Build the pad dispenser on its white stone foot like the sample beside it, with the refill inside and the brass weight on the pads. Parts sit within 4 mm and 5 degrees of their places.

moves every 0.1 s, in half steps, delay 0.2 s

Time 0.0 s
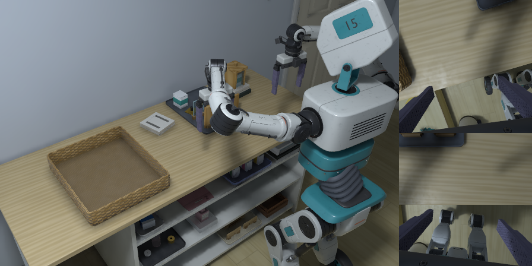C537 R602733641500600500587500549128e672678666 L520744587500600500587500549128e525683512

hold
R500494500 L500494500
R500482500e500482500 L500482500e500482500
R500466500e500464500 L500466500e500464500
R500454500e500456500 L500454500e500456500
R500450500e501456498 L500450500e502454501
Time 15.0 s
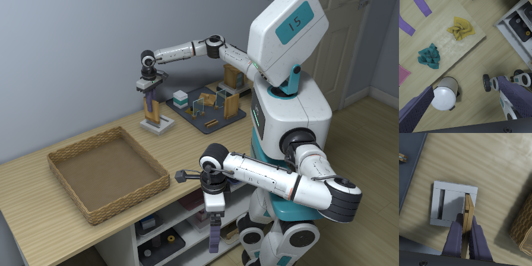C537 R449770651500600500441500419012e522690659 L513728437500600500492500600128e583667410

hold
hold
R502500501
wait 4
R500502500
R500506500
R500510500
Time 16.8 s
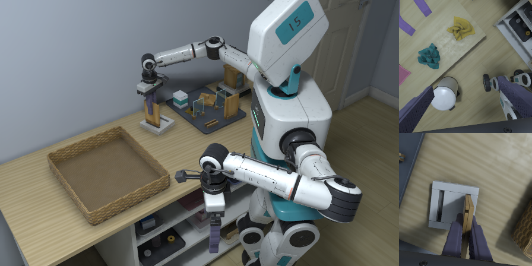C537 R449774651500600500441500419012e522692659 L513728437500600500492500600128e583667410

R498510499
R500510500
R500510500
R500510500
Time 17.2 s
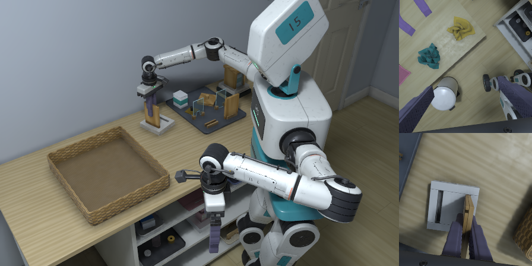C537 R449777651501600500441500419012e521693659 L513728437500600500492500600128e583667410

R500510500
R500506500
R500504500
hold
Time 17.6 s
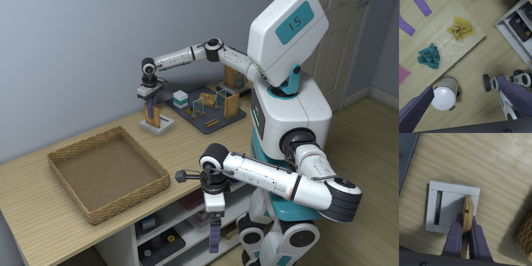C537 R449779651501600500441500419012e521694659 L513728437500600500492500600128e583667410

hold
R500500500500500500515
R500498500
R500490500
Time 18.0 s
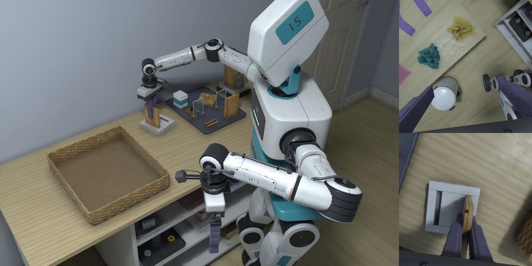C537 R449780651500600500441500419012e521694659 L513728437500600500492500600128e583667410

R500478500
R501460498
R503444499
R502428501
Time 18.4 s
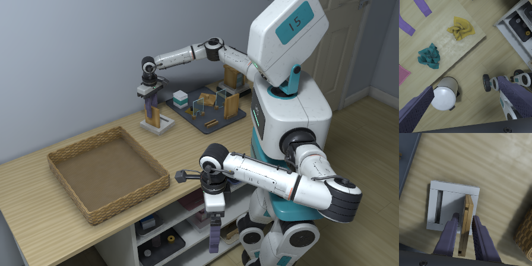C537 R449776651500600500441500419027e521693659 L513728437500600500492500600128e583667410

R506422502500504500500
R521434506500512500500
R538450512501520498512e536480524
R561470519501534498500e557486537
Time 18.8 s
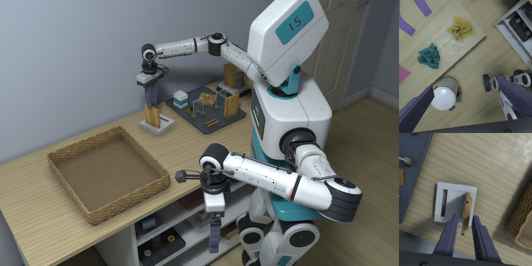C537 R450760652500600500439500421027e524688661 L513728437500600500492500600128e583667410

R583488525500544500500
R594498527498550499500
R598500529498552499500
R600502529501554498500
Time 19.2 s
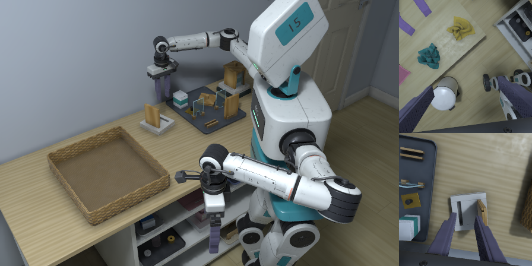C537 R465755656499600500420500441039e537686669 L513728437500600500492500600128e583667410

R600502529501554498500
R597502531499554497500
R599504531499554497500
R599504531501554498500
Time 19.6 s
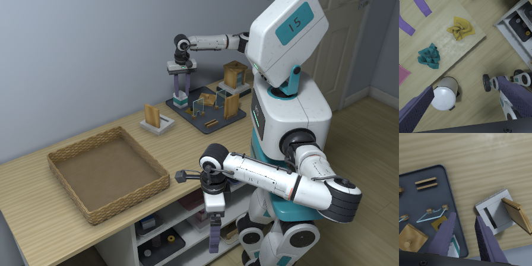C537 R487755663499600500402499478039e558694678 L513728437500600500492500600128e583667410

R600502529501554498500
R600502529499554497500
R600502529499554497500e594526482
R599502531499554497500e601508476
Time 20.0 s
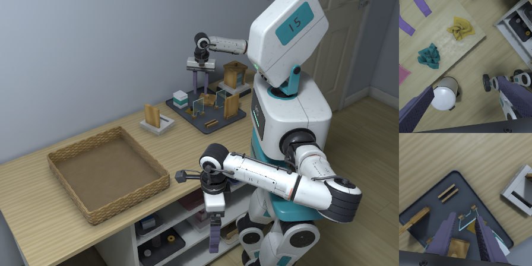C537 R509755669499600500402499520039e580705679 L513728437500600500492500600128e583667410

R599504531501554498500e601486470
R596506530501552498500e599468465
R589508525500548500500e590458459
R571512521500538500500e570464462
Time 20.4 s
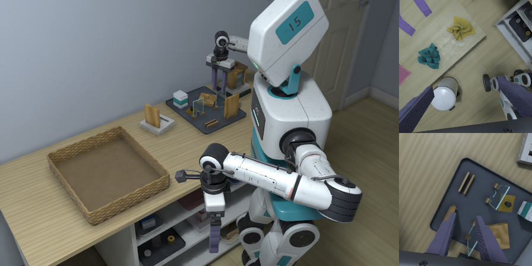C537 R531756676499600500419499558039e602707673 L513728437500600500492500600128e583667410

R550518515499526497500e547480473
R526520510499514497500
R511516504500506500500
R504510501
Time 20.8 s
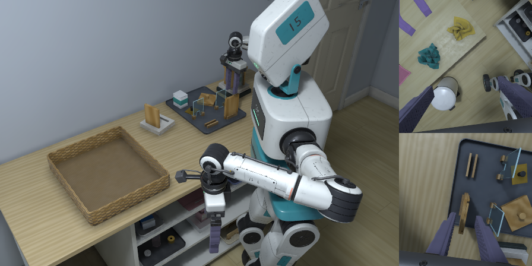C537 R546759680500600500437500577039e618700665 L513728437500600500492500600128e583667410

hold
hold
hold
hold
R498506499
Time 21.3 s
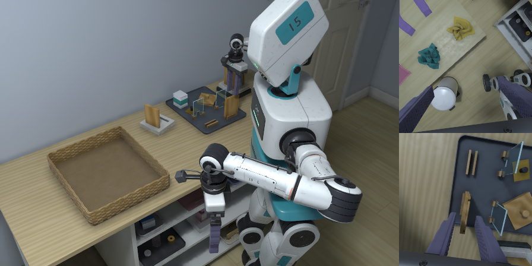C537 R546761680499600500438500578039e620700664 L513728437500600500492500600128e583667410

R499516497
R499532497
R501546498
R500554500500502500500e496512500
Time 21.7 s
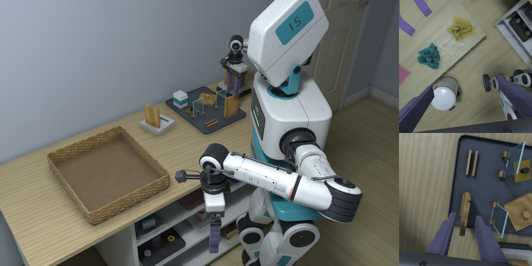C537 R546764680499600500438500578039e620701664 L513728437500600500492500600128e583667410

R500558500
R498552499500500500500
R500540500
R500524500
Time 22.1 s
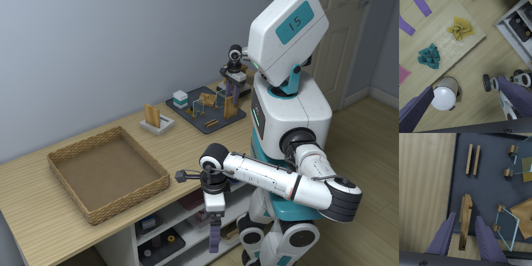C537 R546776680500600500438500579039e620702664 L513728437500600500492500600128e583666410

R500512500
hold
hold
R500500500500500500462
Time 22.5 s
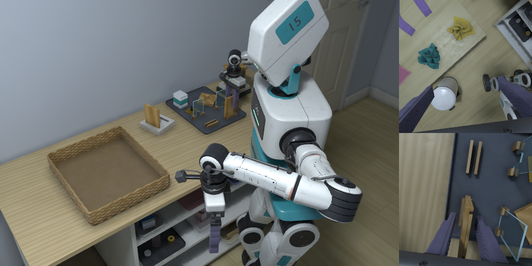C537 R546781680500600500438500579039e619702665 L513728437500600500492500600128e583667410

hold
hold
hold
hold
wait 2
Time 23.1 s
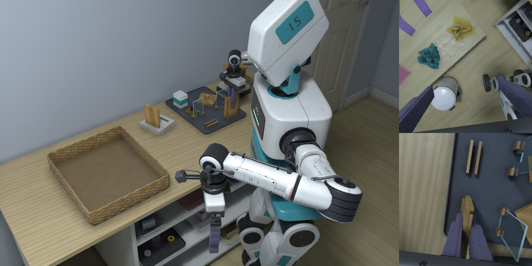C537 R546781680500600500438500579012e619702665 L513728437500600500492500600128e583666410

hold
R500490500
R500476500
R498458499e503498499
R494442500500496500500e499496502
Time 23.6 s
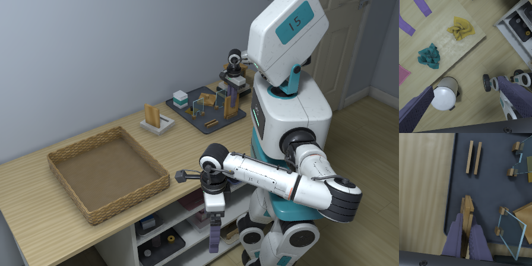C537 R546779680500600500438500579012e619702665 L513728437500600500492500600128e583666410

R480432497500488500500e485492511
R462432492500478500500e468494522
R440440490500464500500e442490536
R423446488500454500500e420494542
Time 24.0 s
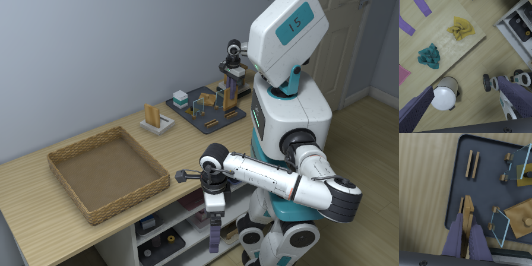C537 R543766679500600500433500574012e618701665 L513727437500600500492500600128e583667410

R413452486500448500500
R409456485500444500500
R408464484500444500500
R408474484500444500500
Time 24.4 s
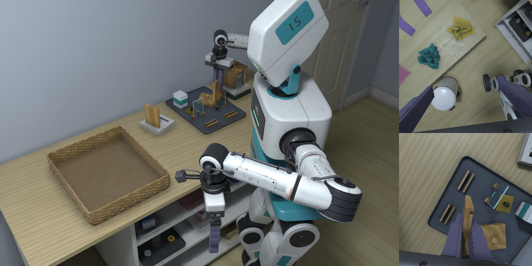C537 R525754676500600500411500545012e602699674 L513728437500600500492500600128e583667410

R408484484502444501500
R407494486501444503500
R409506487499446502500
R409514485499446502500
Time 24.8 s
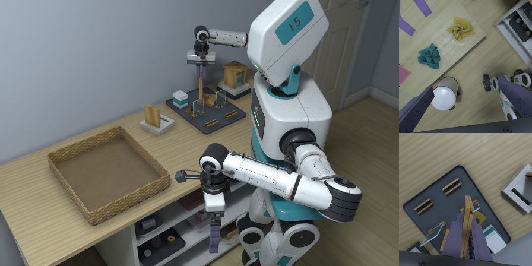C537 R505749673501600500400501503012e580696679 L513728437500600500492500600128e583667410

R408526484501444503500
R408538484501444503500
R409548487501444503500
R409552487501444503500e420502474 Le500500500
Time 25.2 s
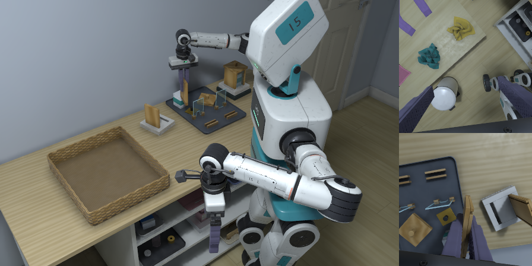C537 R484754669501600500408501461012e560696678 L513728437500600500492500600128e583667410

R417552488501450503500
R427546489501458503500
R449542493501468503500
R469532497501480503500
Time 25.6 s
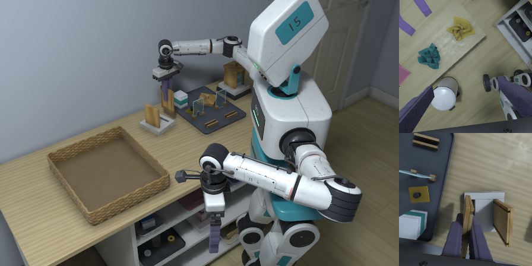C537 R465765666501600500431500428012e541697672 L513728437500600500492500600128e583667410

R487520501
R497510501500498500500
hold
hold
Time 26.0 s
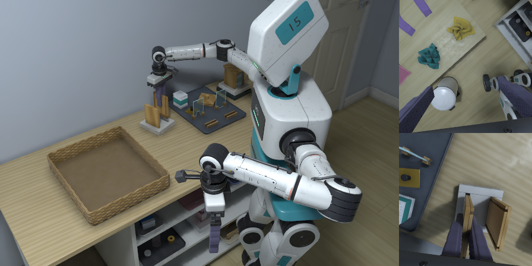C537 R459771665500600500441500419012e534699668 L513728437500600500492500600128e583667410

hold
R500500500
R500502500
R501506498
R503508499
R503510499
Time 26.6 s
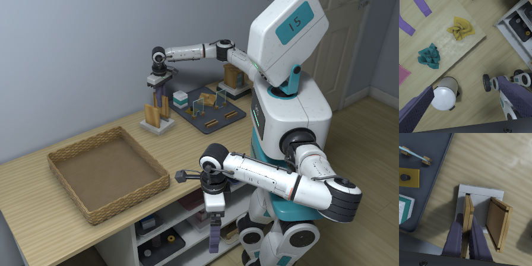C537 R459772665500600500441500419012e534699668 L513728437500600500492500600128e583667410

R503510499
R500510500
R500510500
R500508500
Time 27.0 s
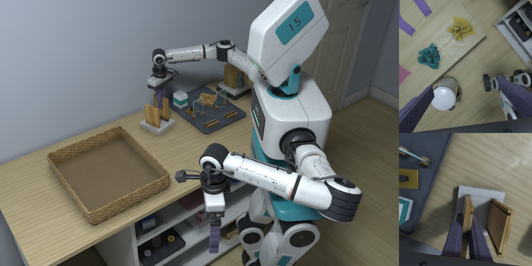C537 R459774665500600500441500419012e534700668 L513728437500600500492500600128e583667410

R500508500
R500510500
R500512500
R500510500
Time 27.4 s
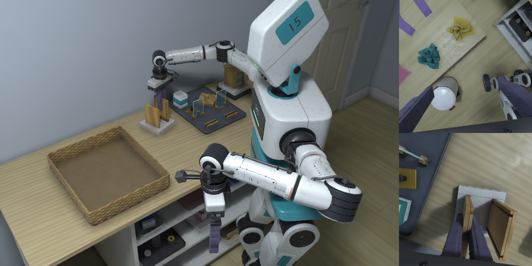C537 R459776665500600500441500419012e534701668 L513728437500600500492500600128e583667410

R500508500
R500508500
R500506500
R500504500
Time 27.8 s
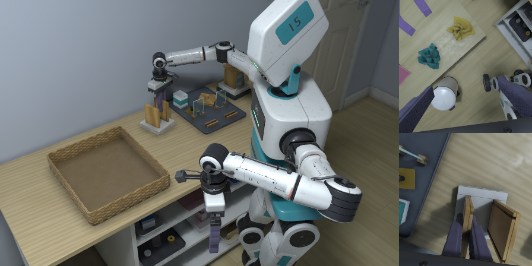C537 R459779665500600500441500419012e534701668 L513728437500600500492500600128e583667410

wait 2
R500500500500500500515
R500498500
R500490500
R500478500
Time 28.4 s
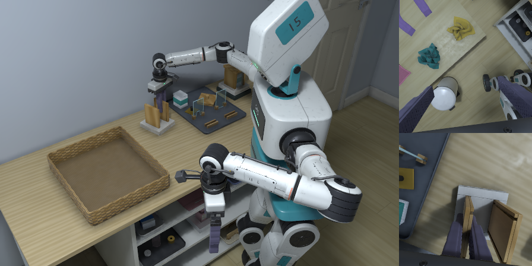C537 R459779665500600500441500419012e533702668 L513728437500600500492500600128e583667410

R500460500
R500444500
R502432501
R503426503500498500500
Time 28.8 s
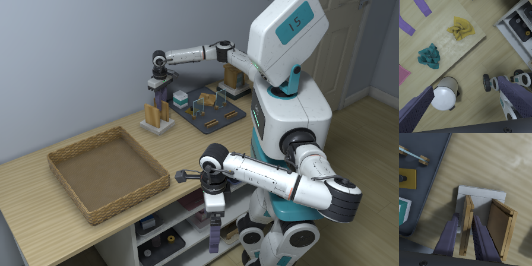C537 R459774665500600500441500419027e534700668 L513728437500600500492500600128e583667410

R505436510500490500500
R510452519500480500540
R516476530500468500540
R523496541501458498540
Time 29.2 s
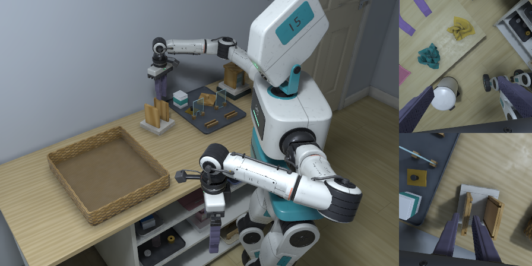C537 R460759666500600500444500417027e535696669 L513728437500600500492500600128e583667410

R526510549501452498540
R526516550500450500524
R528518551500448500500
R528520551500448500500
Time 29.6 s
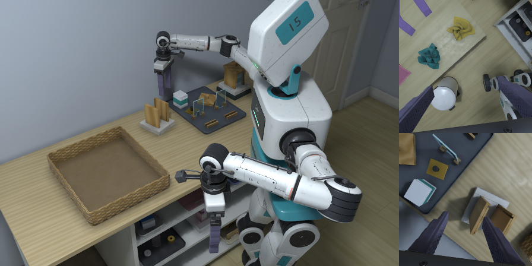C537 R464757674500600500471500404077e539696671 L513728437500600500492500600128e583667410

R528524551500448500500
R528528551500446500500
R526530550500446500500
R528530551500448500500
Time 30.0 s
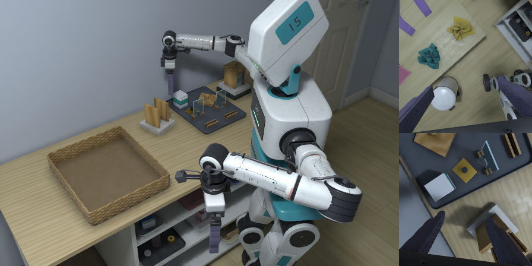C537 R471762686500600500511500401082e545697674 L513728437500600500492500600128e583667410

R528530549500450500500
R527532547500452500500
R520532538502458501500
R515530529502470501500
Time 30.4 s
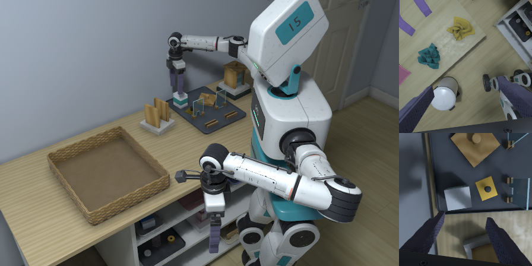C537 R477768697500600499549500413082e549698675 L513728437500600500492500600128e583667410

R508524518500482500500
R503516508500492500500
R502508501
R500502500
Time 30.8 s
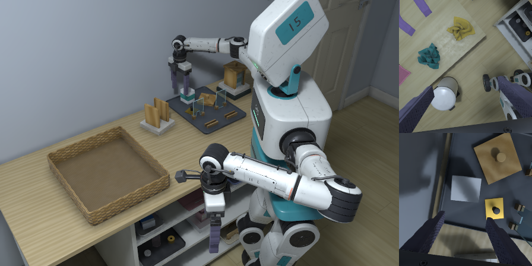C537 R480775704500600500568500427082e549700675 L513728437500600500492500600128e583667410

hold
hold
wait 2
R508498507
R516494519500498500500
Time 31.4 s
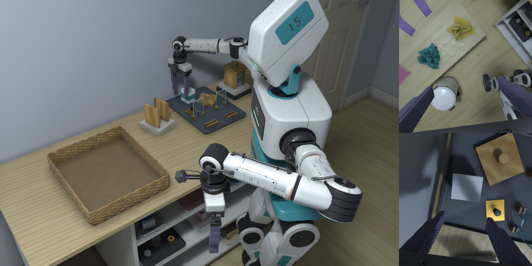C537 R480776704500600500569500428082e549700675 L513728437500600500492500600128e583667410

R528492534
R537492544500498500500
R539498545500496500500
R533504538
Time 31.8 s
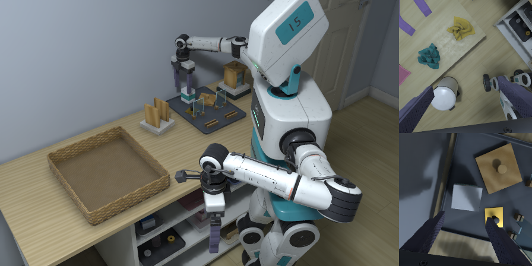C537 R485775710500600500570500428082e551699676 L513728437500600500492500600128e583667410

R517510523
R507512509
R502508501
hold
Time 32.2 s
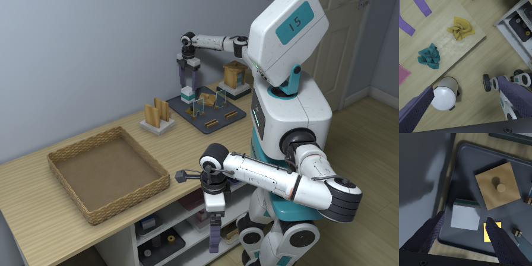C537 R491776716500600500571500430082e554699677 L513728437500600500492500600128e583667410

R500500500
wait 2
R500502500
R500506500
R498508499
R498510499
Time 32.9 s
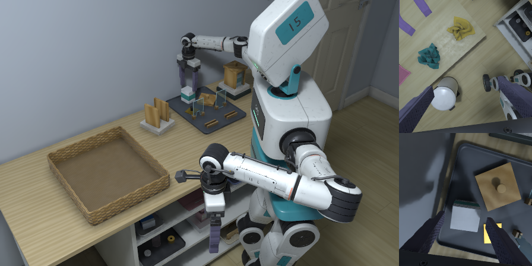C537 R491777717500600500571500430082e554699677 L513728437500600500492500600128e583667410

R500510500
R500510500
R500512500
R500512500
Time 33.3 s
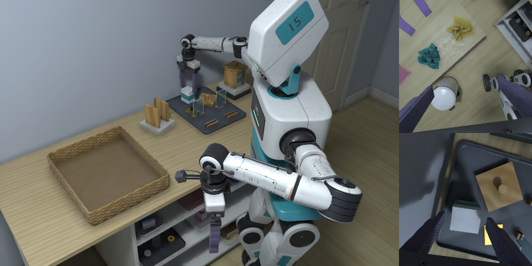C537 R491779717500600500571500430082e554700677 L513728437500600500492500600128e583667410

R500510500
R500510500
R500510500
R500512500
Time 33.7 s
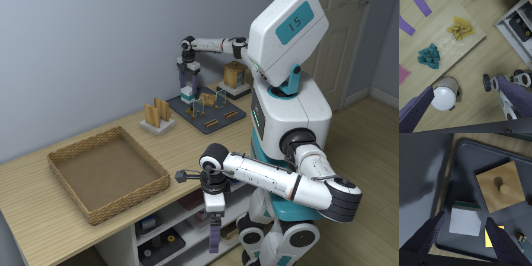C537 R491781716500600500571500430082e553700676 L513728437500600500492500600128e583667410

R500512500
R500510500
R500510500
R500510500
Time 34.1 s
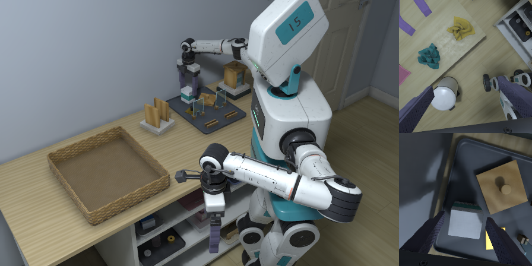C537 R491784716500600500571500430082e552701676 L513728437500600500492500600128e583667410

R500510500
R500510500
R500510500
R500510500
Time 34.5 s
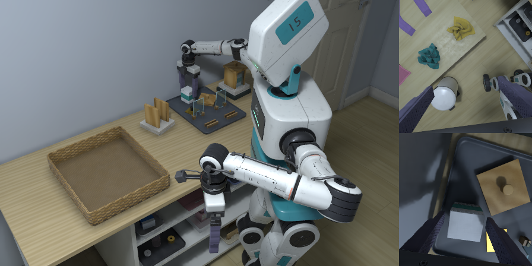C537 R491786716500600500571500430082e552702676 L513728437500600500492500600128e583667410

R500508500
R500506500
hold
hold
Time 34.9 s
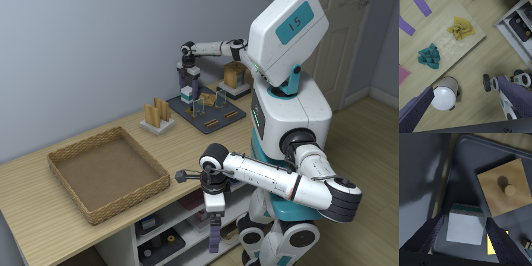C537 R491788716500600500571500429082e551702676 L513728437500600500492500600128e583667410

hold
R500500500500500500462
hold
hold
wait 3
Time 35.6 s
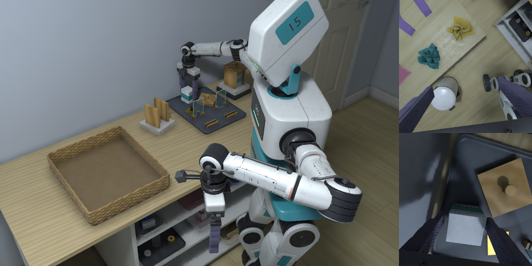C537 R491788716500600500571500429072e551702676 L513728437500600500492500600128e583667410

R500496500
R500488500
R497472497
R493454489
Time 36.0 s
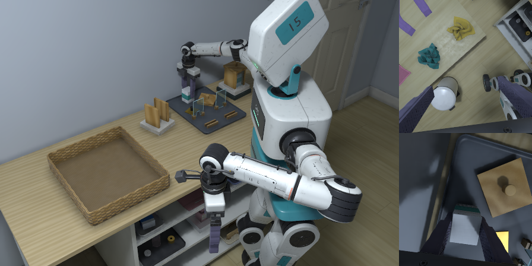C537 R491788716500600500571500430047e551702676 L513728437500600500492500600128e583667410

R485444477500498500500
R474440460500496500500
R464442443500496500500
R457446432500496500500
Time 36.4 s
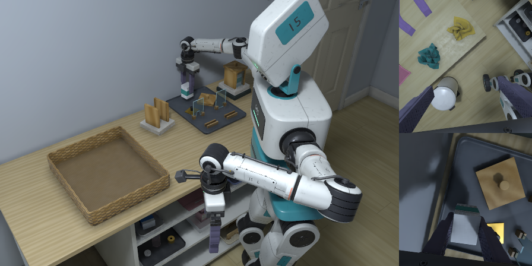C537 R489779714500600500571500430045e554700677 L513728437500600500492500600128e583667410

R454448425498494499500
R452448424498494499500
R454448425500494500500
R454448425500494500500
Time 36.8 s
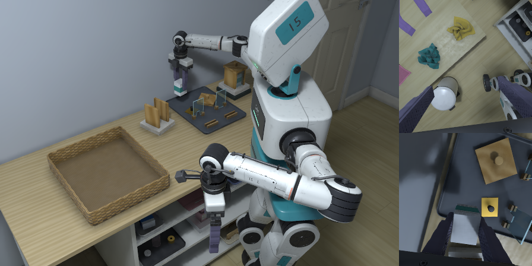C537 R480766699499600500574500433045e552698676 L513728437500600500492500600128e583667410

R454450425498494499500
R451454421498494499500
R451458421500494500500
R451464421500494500500
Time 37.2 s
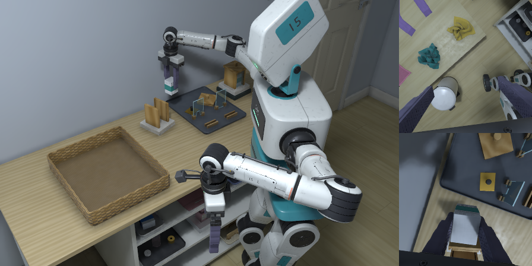C537 R469755683499600500577500436045e544697673 L513728437500600500492500600128e583667410

R453474427e449486470
R460490438500496500500e457490473
R472504455500496500500e471496480
R485514473
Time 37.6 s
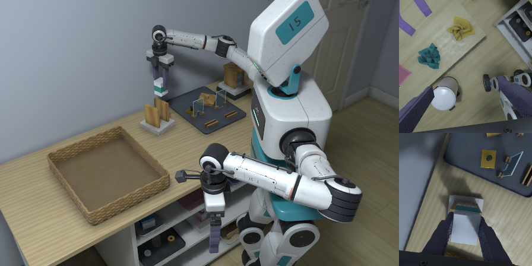C537 R458747665500600500579500439045e532695667 L513728437500600500492500600128e583666410

R492514488
R499512497
R500506500
hold
